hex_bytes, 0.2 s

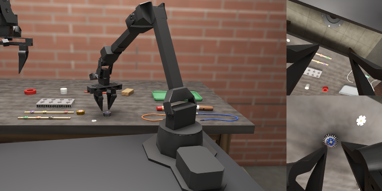R -156 356 978, -4 100 2, -79 -2 -61, 32. L -429 154 753, -3 100 -6, -97 -4 -23, 66. Camera 392, 1 29 96, 100 -3 0

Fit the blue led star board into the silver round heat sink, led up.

8008008008008047F584F800800800800800800000
